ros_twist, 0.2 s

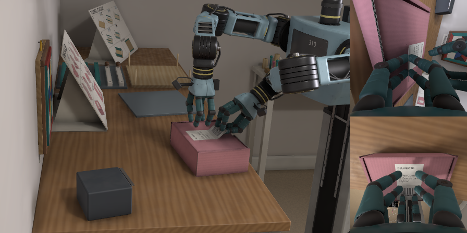R 482 30 127, 0 0 -100, -2 -100 0, 25, tips 18 -21 131, 19 21 131, -19 21 131, -19 -21 131. L 405 31 98, 77 -1 -64, 64 -1 77, 0, tips 18 6 130, 19 -6 130, -19 -6 130, -19 6 131. Base. Camera 1061 1380 661, -33 -88 -34, -94 33 6

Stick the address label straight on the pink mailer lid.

right_twist: {linear: {x: 0.000, y: 0.000, z: 0.000}, angular: {x: 0.00, y: 0.00, z: 0.00}}
right_gripper: {position: 0.026}
right_thumb: {thumb_x: 0.000, thumb_y: 0.000, thumb_z: 0.000}
right_index: {index_x: 0.000, index_y: 0.000, index_z: 0.000}
right_middle: {middle_x: 0.000, middle_y: 0.000, middle_z: 0.000}
right_ring: {ring_x: 0.000, ring_y: 0.000, ring_z: 0.000}
left_twist: {linear: {x: 0.000, y: 0.000, z: 0.000}, angular: {x: 0.00, y: 0.00, z: 0.00}}
left_gripper: {position: 0.000}
left_thumb: {thumb_x: 0.000, thumb_y: 0.000, thumb_z: 0.000}
left_index: {index_x: 0.000, index_y: 0.000, index_z: 0.000}
left_middle: {middle_x: 0.000, middle_y: 0.000, middle_z: 0.000}
left_ring: {ring_x: 0.000, ring_y: 0.000, ring_z: 0.000}
cmd_vel: {linear: {x: 0.000, y: 0.000}, angular: {z: 0.00}}
